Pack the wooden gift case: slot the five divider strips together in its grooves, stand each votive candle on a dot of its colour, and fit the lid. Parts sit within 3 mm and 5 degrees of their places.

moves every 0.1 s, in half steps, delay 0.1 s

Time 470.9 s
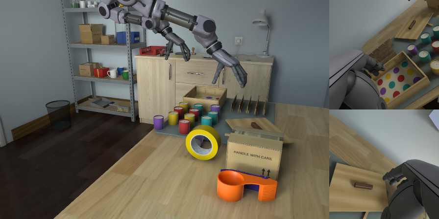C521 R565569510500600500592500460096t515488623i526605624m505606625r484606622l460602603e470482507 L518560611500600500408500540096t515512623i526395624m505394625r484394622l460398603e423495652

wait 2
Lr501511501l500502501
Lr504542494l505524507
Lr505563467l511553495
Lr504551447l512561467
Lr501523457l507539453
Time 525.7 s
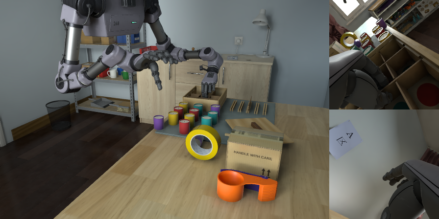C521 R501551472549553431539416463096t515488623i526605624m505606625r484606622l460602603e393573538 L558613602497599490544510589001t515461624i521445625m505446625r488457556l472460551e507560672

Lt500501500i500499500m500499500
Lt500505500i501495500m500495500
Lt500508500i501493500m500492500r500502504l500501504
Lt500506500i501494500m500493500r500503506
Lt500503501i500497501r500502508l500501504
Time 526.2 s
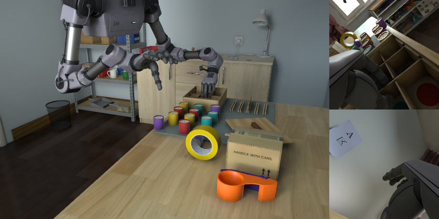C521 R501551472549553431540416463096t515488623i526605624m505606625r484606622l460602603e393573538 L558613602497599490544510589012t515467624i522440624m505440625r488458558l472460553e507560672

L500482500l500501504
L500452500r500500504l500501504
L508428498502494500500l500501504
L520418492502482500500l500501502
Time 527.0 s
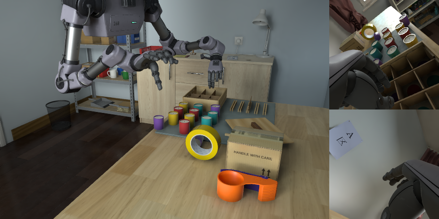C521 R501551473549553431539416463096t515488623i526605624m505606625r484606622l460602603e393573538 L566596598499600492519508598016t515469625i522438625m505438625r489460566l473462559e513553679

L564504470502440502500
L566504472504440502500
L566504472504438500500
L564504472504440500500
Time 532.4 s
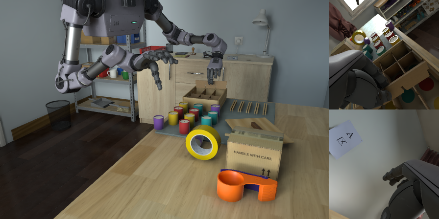C521 R501551472549553431540416463096t515488623i526605624m505606625r484606622l460602603e393573538 L565595614497600494540507591000t515459624i521446626m505446625r488458556l472461551e519538690

L496502504
hold
hold
hold
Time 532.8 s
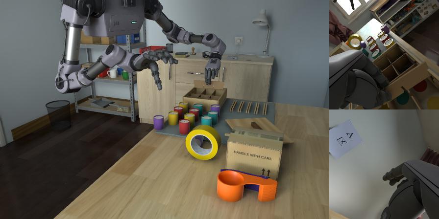C521 R501551472549553431540416463096t515488623i526605624m505606625r484606622l460602603e393573538 L563596615497600493543508590000t515459624i521446626m505446625r488458556l472461551e519535692

L502512500502496500500
L502522500502492498500
L500526500
L498520500
L498512500
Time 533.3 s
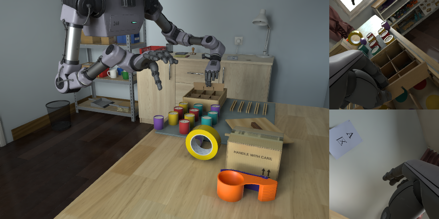C521 R501551472549553431540416463096t515488623i526605624m505606625r484606622l460602603e393573538 L564599615497600494539507592000t515459624i521446626m505446625r488458556l472461551e517538691

L496508502
L498514504502500504500t504476489i499515493m500510495r500499499l500499500
L502522502504500508500
L506518496
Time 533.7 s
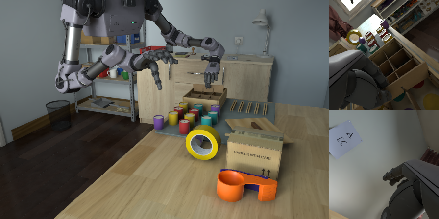C521 R501551472549553431540416463096t515488623i526605624m505606625r484606622l460602603e393573538 L563602616497600494539506592000t515459624i521446626m505446625r488458556l472461551e516541690

L506508494502500502500
hold
L500502500
L500502500
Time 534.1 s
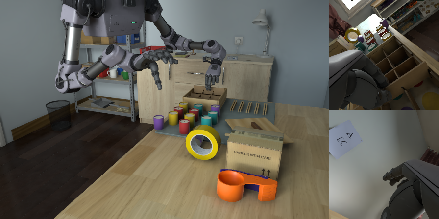C521 R501551472549553431539416463096t515488623i526605624m505606625r484606622l460602603e393573538 L564604615494600496539506592000t515459624i521446625m505446625r488457555l472460551e515546686

L500504500
L500504502
hold
hold
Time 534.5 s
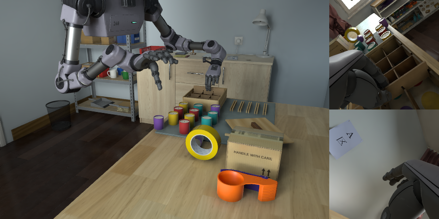C521 R501551472549553431540416463096t515488623i526605624m505606625r484606622l460602603e393573538 L564605615494600496539506592000t515459624i521446625m505446625r488457555l472460551e515546685

hold
L498504500498500498500
L498508500498500496500
L498510500498500496500
L500510498
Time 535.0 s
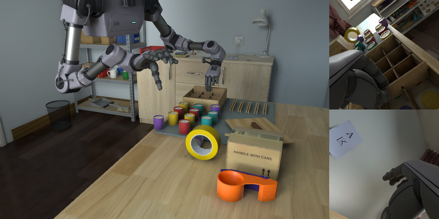C521 R501551472549553431539416463096t515488623i526605624m505606625r484606622l460602603e393573538 L564606615495600495539506592000t515459624i521446625m505446625r488457555l472460551e514546686

L500508500
L498504500
hold
hold
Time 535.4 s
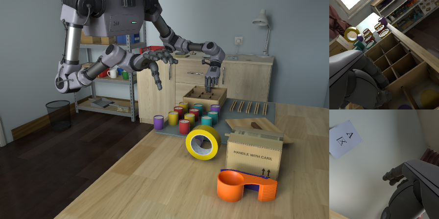C521 R501551472549553431540416463096t515488623i526605624m505606625r484606622l460602603e393573538 L564607615496600494539507592000t515459624i521446625m505446625r488457555l472460551e514547686

L500502500502500502500
L502504500502500504500t505476489m500509496
L502504498502500504500
L500502500
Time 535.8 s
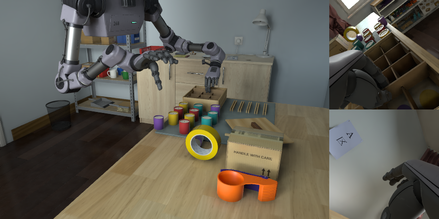C521 R501551472549553431539416463096t515488623i526605624m505606625r484606622l460602603e393573538 L563608615495600495539506592000t515459624i521446625m505446625r488457555l472460551e514548685

hold
hold
hold
L500502500
L500504500500502500500
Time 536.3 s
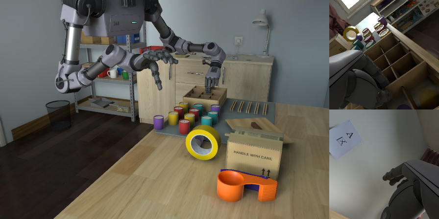C521 R501551472549553431539416463096t515488623i526605624m505606625r484606622l460602603e393573538 L564608615494600496539506592000t515459624i521446625m505446625r488457555l472460551e514548684

L500506500
L498508500
L498510500
L500510500
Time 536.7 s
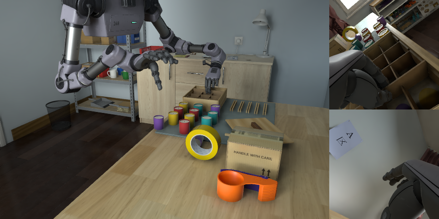C521 R501551472549553431539416463096t515488623i526605624m505606625r484606622l460602603e393573538 L564609615494600496540506591000t515459624i521446625m505446625r488457555l472460551e514549683

L500510500
L500510502
L500510502
L500508500
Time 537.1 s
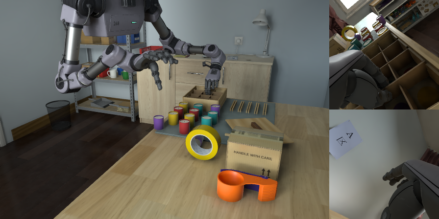C521 R501551472549553431539416463096t515488623i526605624m505606625r484606622l460602603e393573538 L564611615494600496540506591000t515459624i521446625m505446625r488457555l472460551e513551682

hold
L498502500
hold
hold
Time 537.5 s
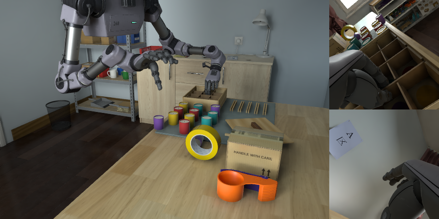C521 R501551472549553431539416463096t515488623i526605624m505606625r484606622l460602603e393573538 L564612615494600496540506591000t515459624i521446625m505446625r488457555l472460551e512551681

L500500500t502487495i499508497m500504498
Lt501500500i500501500m500501500
Lt500501500i500499500m500499500
hold
Lt500500499i500499500m500499500
Li500499500m500499500
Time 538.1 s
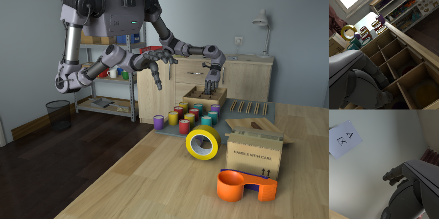C521 R501551472549553431539416463096t515488623i526605624m505606625r484606622l460602603e393573538 L564612615494600496540506591001t515461625i521445626m505445625r488457555l472460551e512551681

Lt500505500i500495500m500495500r500500501
Lt500509500i501493499m500492500r500502505l500501504
Lt500508500m500494500r500501505
Lt500504500i500497500r500501505l500501504
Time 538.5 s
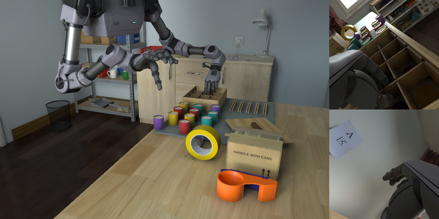C521 R501551472549553431540416463096t515488623i526605624m505606625r484606622l460602603e393573538 L564612615494600496540506591009t515465624i522441625m505440625r488458557l472460552e512551681

Lr500501505l500501504
Lr500501505l500501504
L500488500500500498500r500501504
L500464500502500496500l500501502
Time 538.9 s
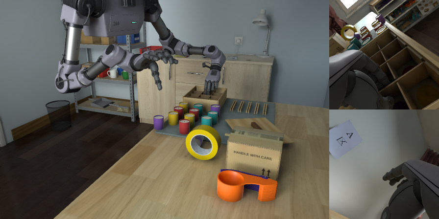C521 R501551472549553431540416463096t515488623i526605624m505606625r484606622l460602603e393573538 L564612615494600496540506591017t515469624i522438625m505437625r489459565l473462558e512551681

L500438500504500494500
L500420500504500494500
L500420500504500496500
L500434500504500496500
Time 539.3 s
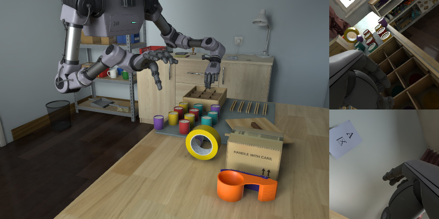C521 R501551472549553431539416463096t515488623i526605624m505606625r484606622l460602603e393573538 L564599615498600498540502592017t515469624i522438625m505437625r489460566l473463559e516542688

L498454498
hold
L500496500500500500500
hold
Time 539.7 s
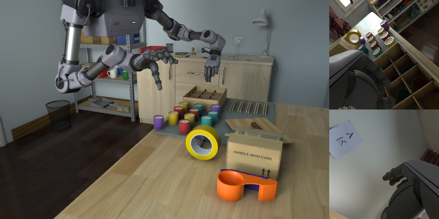C521 R501551472549553431539416463096t515488623i526605624m505606625r484606622l460602603e393573538 L563591615500600500540500592017t515469624i522438625m505437625r489460566l473463559e521532694

L500500500
Lt500501501i500498501m500501500
Lt499510502i501487503m500508494
Lt500525502i503473502m500518476
Lt500534499i503466499m500519459
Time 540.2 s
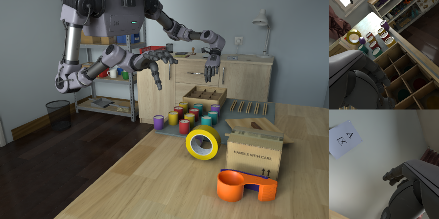C521 R501551472549553431540416463096t515488623i526605624m505606625r484606622l460602603e393573538 L564591615500600500540500592020t515471625i522434627m505440624r489460566l473463559e521531694

Lt501532497i503471496m500509461
Lt501521497m500502477
Lt500511498m500500491
Lm500500495
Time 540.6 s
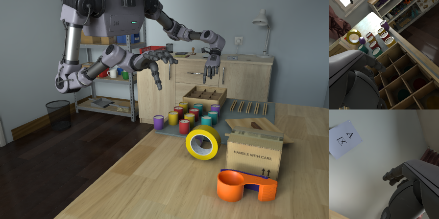C521 R501551472549553431539416463096t515488623i526605624m505606625r484606622l460602603e393573538 L564591615500600500540500592068t515510624i526397625m505457579r489460566l473463559e521531694

Li500499500m500499496
hold
B498497500
B494490498
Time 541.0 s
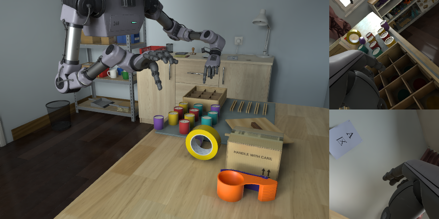C521 R501551472549553431539416463096t515488623i526605624m505606625r484606622l460602603e393573538 L564591615500600500540500592072t515512623i526395624m505457574r489460566l473463559e521532694

B487480495
B479470492
B472461490
B467454488
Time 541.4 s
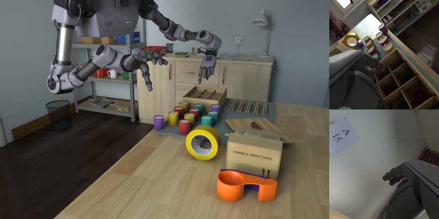C521 R490551468548553430539416463096t515488623i526605624m505606625r484606622l460602603e385573536 L554591610500600500541500591072t515512623i526395624m505456574r489460566l473463559e514532690

B463448487
B460445486
B459443486
B460444486
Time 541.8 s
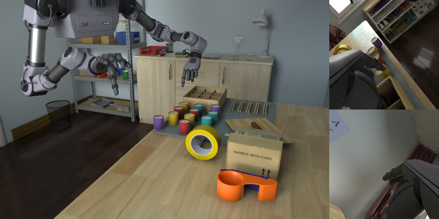C521 R460551457545553428537416461096t515488623i526605624m505606625r484606622l460602603e359573530 L530591597500600500545500589072t515512623i526395624m505456574r489460566l473463559e494532679

B463448487
B466453488
B472460490
B478469492
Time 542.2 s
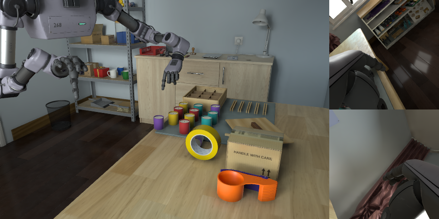C521 R434551449543553427536416460096t515488623i526605624m505606625r484606622l460602603e332573524 L508592586500600500548500588072t515512623i526395624m505456574r489460566l473463559e472532668

B486480495
B492490497
hold
hold
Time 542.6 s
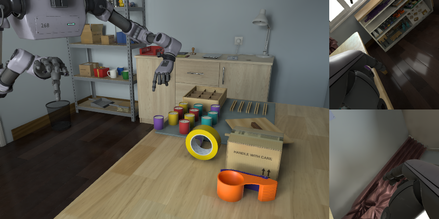C521 R420551445542553426536416460096t515488623i526605624m505606625r484606622l460602603e319573522 L496592581500600500549500587072t515512623i526395624m505456574r489460566l473463559e462532663

hold
hold
hold
hold
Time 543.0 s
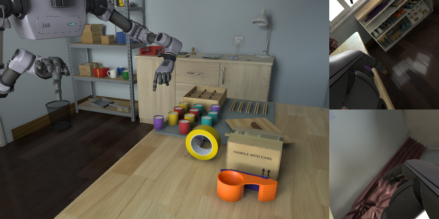C521 R421551445541553426536416460096t515488623i526605624m505606625r484606622l460602603e320573522 L497591581500600500549500587072t515512623i526395624m505456574r489460566l473463559e462532664

hold
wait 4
L506502497500486500500t500494501i500505501
L510504495500470500500t500491501i499508501
L512506495500462500500t500489501i499511501
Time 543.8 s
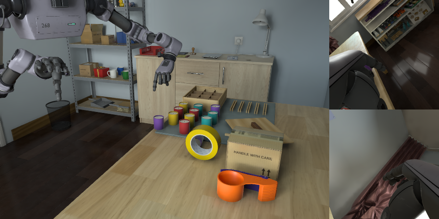C521 R421551445541553426536416460096t515488623i526605624m505606625r484606622l460602603e320573522 L497592581500600500546500589070t515511623i526396625m505456574r489460566l473463559e462531664

L512506495500462500500t500489500i499510500
L511506493500462500500t500489500i499510500
L513506493500460500500t500489500i499510500
L513506493500460498500t500493500i500505500
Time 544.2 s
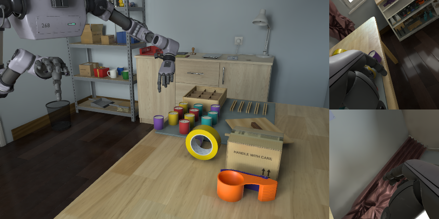C521 R421551445541553426536416460096t515488623i526605624m505606625r484606622l460602603e319573522 L500593580499600500521500598049t515497624i524410626m505456574r489460566l473463559e461528667

L513506493500462498500t500495500i500505500
L511506493500462498500t500497500
L511506493500460500500t500489499i499511499m500500498r500500498l500500498
L511506493500462500500t500499500i500502500m500500501r500500501l500499500
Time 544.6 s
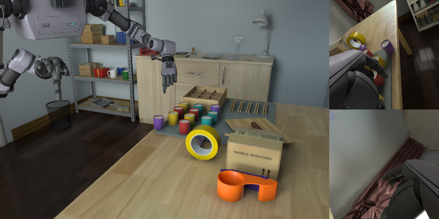C521 R421551445541553426536416460096t515488623i526605624m505606625r484606622l460602603e320573522 L502594578500600500497500600038t515489624i524416626m505456574r489460566l473463559e457530668

L511508493500462500500t500494500i499507500m500500499r500500499
L513506493500462498500t499505501i500496501m500500501r500500501l500500501
L513506493500460498500t500503500i500497500
L513506493500460500500t500504500
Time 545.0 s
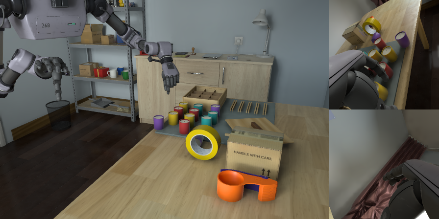C521 R421551445541553426536416460096t515488623i526605624m505606625r484606622l460602603e320573522 L505595577499600500470500595029t515484624i523423626m505456574r489460565l473462559e451539666

L511506493500460500500
L512506495502462500500
L512506495502462498500
L513506493500462498500
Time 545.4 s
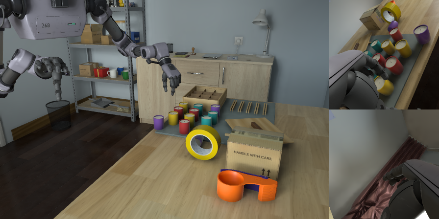C521 R421551445541553426536416460096t515488623i526605624m505606625r484606622l460602603e320573522 L507596575499600500441500581035t515488624i524419626m505456574r489460566l473462559e442551659

L511506493500462500500
L511506493500462500500
L513506493502462500500
L513506493502462500500
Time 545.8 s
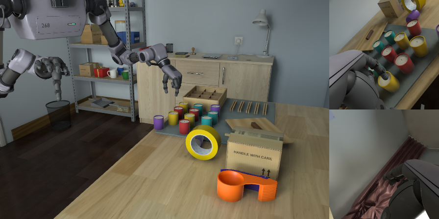C521 R421551445541553426536416460096t515488623i526605624m505606625r484606622l460602603e320573522 L510597574500600500422500562035t515488624i524419626m505456574r489460566l473462559e435562648

L513506493500462500500
L511506493500460498500
L511508493502460498500
L511506493502462500500
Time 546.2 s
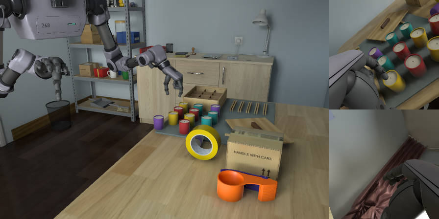C521 R421551445541553426536416460096t515488623i526605624m505606625r484606622l460602603e320573522 L512599573499600499409500542035t515488624i524419626m505456574r489460566l473462559e430570634

L513506493502462500500
L514506495500462500500
L513506493500462500500
L513506493502462500500
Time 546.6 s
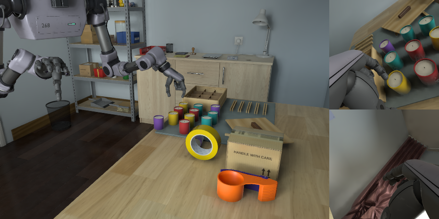C521 R421551445541553426535416460096t515488623i526605624m505606625r484606622l460602603e320573522 L515600571500600500401500511035t515488624i524419626m505456574r489460566l473462559e427574621

L513506493502462500500
L513506493500462498500
L513506493500460498500
L515506490502460500500
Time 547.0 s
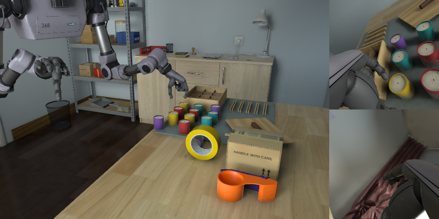C521 R421551445541553426535416460096t515488623i526605624m505606625r484606622l460602603e320573522 L518601570500600500401500484035t515488624i524419626m505456574r489460566l473462559e428575610

L521508488502460500500
L527510485500464500500
L529510485500468500500
L519506492500480500500
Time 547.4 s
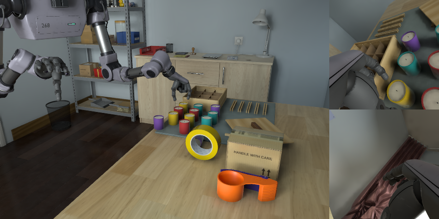C521 R421551445541553426536416460096t515488623i526605624m505606625r484606622l460602603e320573522 L521603568500600500408500460035t515488624i524419626m505456574r489460566l473462559e432574599

hold
hold
hold
hold
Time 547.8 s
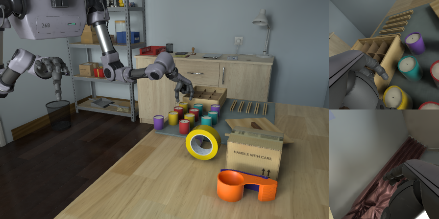C521 R421551445541553426536416460096t515488623i526605624m505606625r484606622l460602603e320573522 L524604566500600500414500450035t515488624i524419626m505456574r489460566l473462559e434573596

L498510500
L494520501
L492526503
L496526500
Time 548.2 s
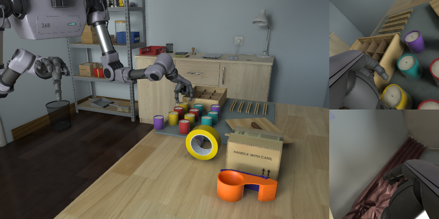C521 R421551445541553426536416460096t515488623i526605624m505606625r484606622l460602603e320573522 L524606566500600500413500450035t515488624i524419626m505456574r489460566l473462559e434574596

L500516500
hold
hold
hold
